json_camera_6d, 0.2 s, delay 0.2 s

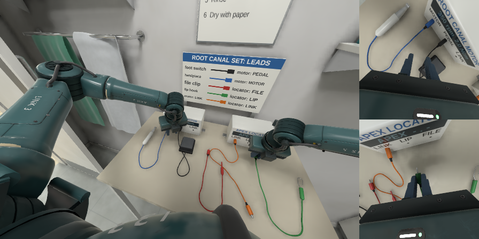R 320 149 500, 10 55 83, 95 20 -25, 12. L -37 60 578, -10 55 83, 94 -22 26, 30. Base. Camera 1352, 0 -78 -63
{"right": {"position": [0.320, 0.149, 0.500], "rotation": [0.305, -0.809, 0.502, 0.947, 0.201, -0.252], "gripper": 0.012}, "left": {"position": [-0.037, 0.060, 0.578], "rotation": [-0.320, -0.810, 0.492, 0.942, -0.216, 0.257], "gripper": 0.030}, "base": [0.000, 0.000, 0.000]}

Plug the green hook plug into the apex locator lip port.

{"right": {"position": [0.317, 0.140, 0.553], "rotation": [0.307, -0.809, 0.501, 0.947, 0.203, -0.250], "gripper": 0.000}, "left": {"position": [-0.066, 0.089, 0.534], "rotation": [-0.734, -0.624, 0.270, 0.635, -0.489, 0.597], "gripper": 0.030}, "base": [0.000, 0.000, 0.000]}
